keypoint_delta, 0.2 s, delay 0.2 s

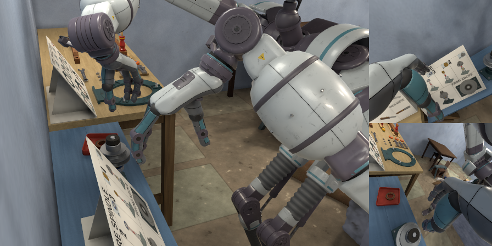R -167 419 888, 0 100 0, 49 0 87, 61, tips 21 17 153, 33 99 155, 9 99 155. L -10 370 576, 0 100 0, 92 0 39, 119, tips 22 14 152, 30 -130 154, 6 -130 154. Base. Camera 703, 2 48 88, 100 -4 0

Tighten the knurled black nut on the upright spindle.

R516485537513500500483499504t501500500i500500500m500500499 L500500500499500500499500500
